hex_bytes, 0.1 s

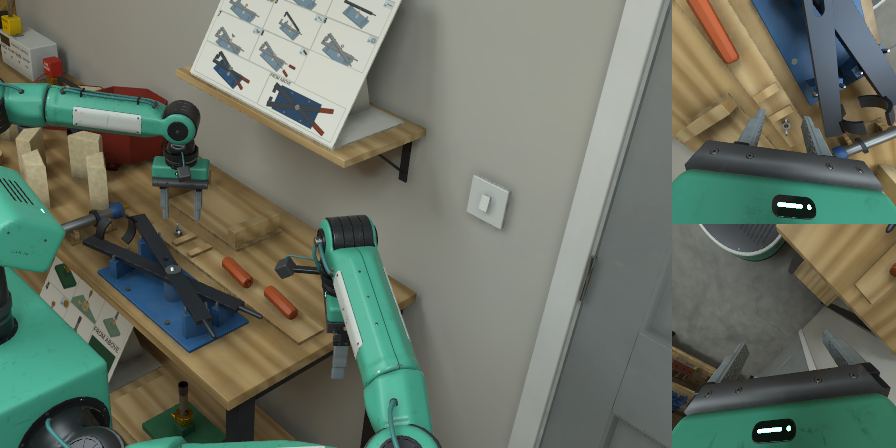R 65 871 1023, -1 100 0, -7 0 100, 110. L -255 910 1466, -1 100 0, -100 -1 -4, 54. Base. Camera 1830, 4 53 85, 100 -8 0

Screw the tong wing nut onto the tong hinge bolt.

80080080080080080000073E80C87C8107F574982B800800800
